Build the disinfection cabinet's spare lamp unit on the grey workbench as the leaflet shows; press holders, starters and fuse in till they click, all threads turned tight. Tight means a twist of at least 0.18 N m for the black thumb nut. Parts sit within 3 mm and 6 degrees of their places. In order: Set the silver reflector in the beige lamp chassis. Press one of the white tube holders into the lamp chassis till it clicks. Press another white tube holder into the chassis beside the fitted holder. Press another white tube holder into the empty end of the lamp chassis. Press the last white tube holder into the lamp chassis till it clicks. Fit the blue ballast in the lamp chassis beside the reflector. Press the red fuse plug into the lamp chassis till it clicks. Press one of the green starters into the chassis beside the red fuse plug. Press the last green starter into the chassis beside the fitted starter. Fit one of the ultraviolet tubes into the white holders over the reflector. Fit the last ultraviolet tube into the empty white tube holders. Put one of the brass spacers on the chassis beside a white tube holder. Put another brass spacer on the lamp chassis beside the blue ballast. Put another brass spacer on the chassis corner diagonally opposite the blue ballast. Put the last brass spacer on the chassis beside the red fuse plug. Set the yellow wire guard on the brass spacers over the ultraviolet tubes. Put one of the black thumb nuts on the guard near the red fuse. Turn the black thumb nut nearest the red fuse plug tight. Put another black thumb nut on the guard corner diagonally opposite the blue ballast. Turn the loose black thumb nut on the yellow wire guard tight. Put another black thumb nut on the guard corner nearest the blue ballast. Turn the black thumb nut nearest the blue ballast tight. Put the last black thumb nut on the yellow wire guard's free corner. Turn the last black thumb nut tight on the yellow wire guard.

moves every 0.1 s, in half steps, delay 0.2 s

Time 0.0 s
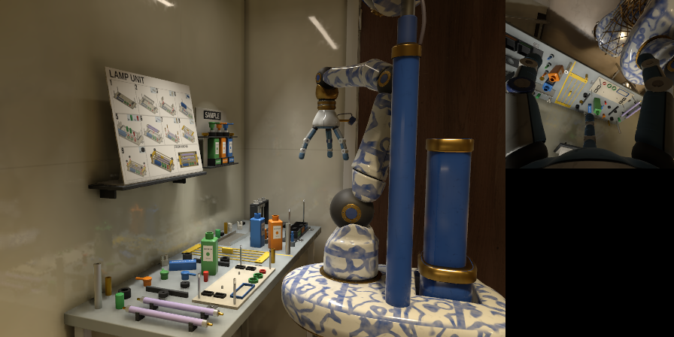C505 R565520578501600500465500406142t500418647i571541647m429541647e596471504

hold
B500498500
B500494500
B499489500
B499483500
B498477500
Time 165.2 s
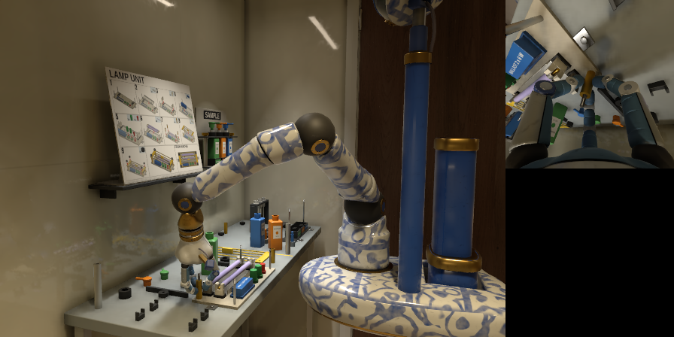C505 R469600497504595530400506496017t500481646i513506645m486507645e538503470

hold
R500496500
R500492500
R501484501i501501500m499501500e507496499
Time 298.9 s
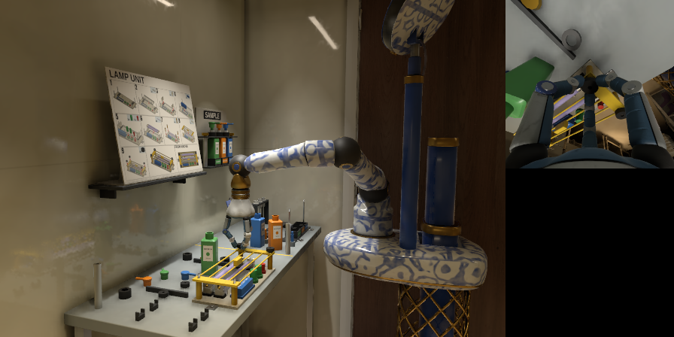C505 R494591564500600501600500492020t500483646i516509646m484509646e573516546

R500504503501502499500t500511495i488492494m511492494
R500504503501504499500t500504498i496497498m504497498
R500504503499494499500t500499500i501500500m499500500
R501504501499474499500t500499500i501501500m499500500e497500503
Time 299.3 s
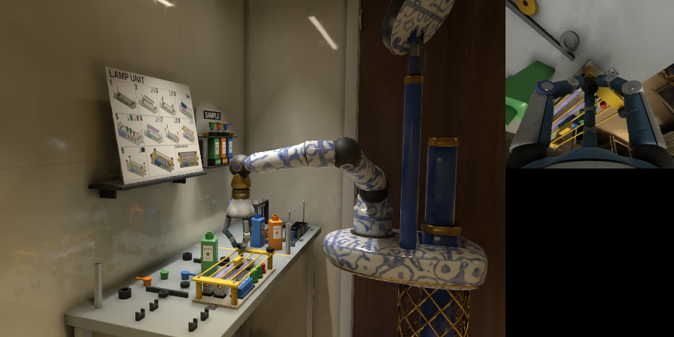C505 R494591564500600501599500488020t500483646i516509646m484509646e573517546

R501504501500436500500t500498500i501501500m499501500
R500502500500404500500t500498500i502501500m498501500
R499500501500390500500t500496500i504501500m497502500e496476516
R499500501500386500500i503501500m498501500
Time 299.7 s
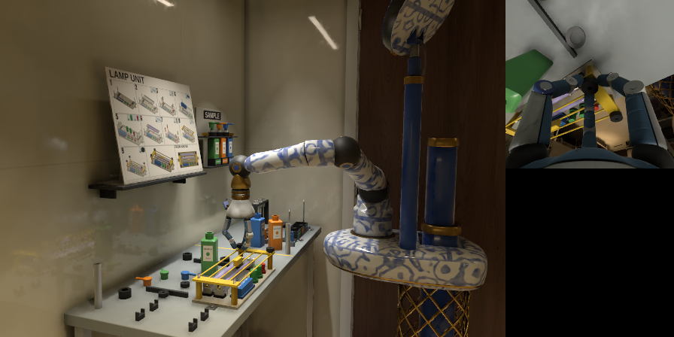C505 R494591564500600501598500519025t500480647i518511646m482510646e573516546

R500500500499386501500t500497500m499501500
R501498501499386501500t500498500m499501500e499474518
R501498501500386500500
R501498499500388500500
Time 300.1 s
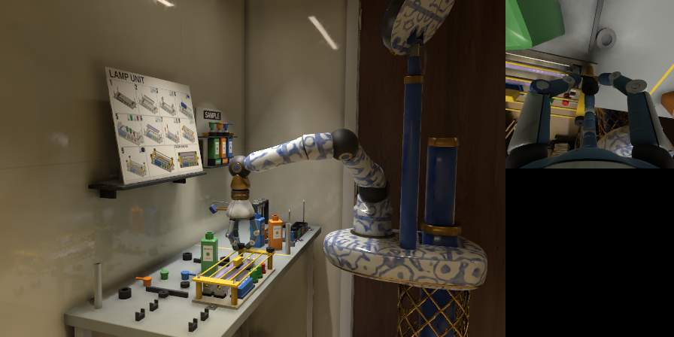C505 R494591564500600501553499585031t500476647i521512646m480511646e572510550

R500498500500386500500e496476521
R500498503499386501500i501501500
R500500500500386500500
R500500500500388500500m499501500e494480523
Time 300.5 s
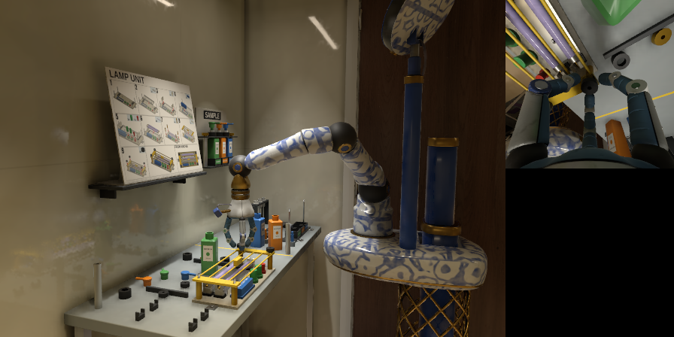C505 R494591564501600501473499596033t500475647i521512646m479512646e572505554

R500498500500386500500
R500498500499386499500
R500498500499386499500e493480527
R500498500499388501500
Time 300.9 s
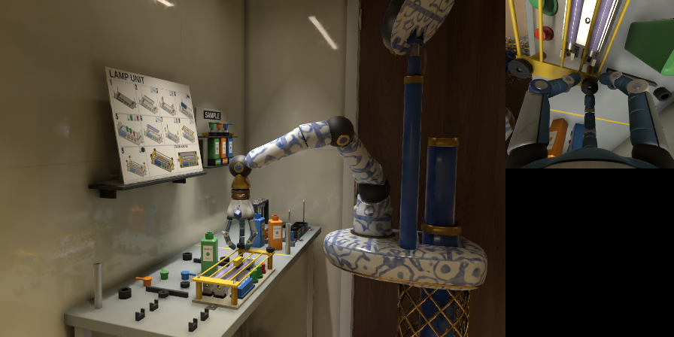C505 R494591564500600502411500546034t500475647i522513646m478513646e571500560

R500500500499388501500
R501500501500388500500
R500498500500386500500e493488527
R500498500500386500500
